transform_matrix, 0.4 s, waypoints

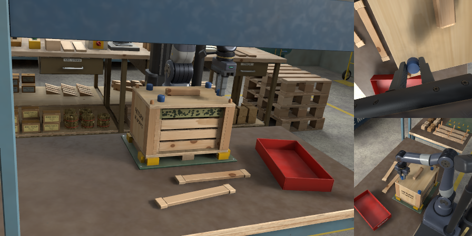R 432 27 262, 0 0 -100, -100 0 0, 26. Base. Camera 1649 -642 635, -87 36 -34, 35 93 10
matrix: 0.003 -1.000 -0.003 0.432 -1.000 -0.003 0.003 0.027 -0.003 0.003 -1.000 0.262; gripper: 0.026
base: 0.000 0.000 0.000

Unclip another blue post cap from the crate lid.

matrix: 0.003 -1.000 -0.005 0.428 -1.000 -0.003 -0.002 0.020 0.002 0.005 -1.000 0.242; gripper: 0.014
